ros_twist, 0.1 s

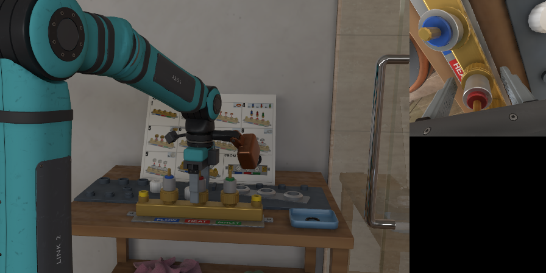R 528 -292 63, 0 1 -100, 91 -42 0, 68. Camera -603 -155 421, 97 -13 -19, -13 -99 1

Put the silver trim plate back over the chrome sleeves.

twist: {linear: {x: -0.001, y: 0.000, z: 0.030}, angular: {x: 0.00, y: 0.00, z: 0.00}}
gripper: {position: 0.068}
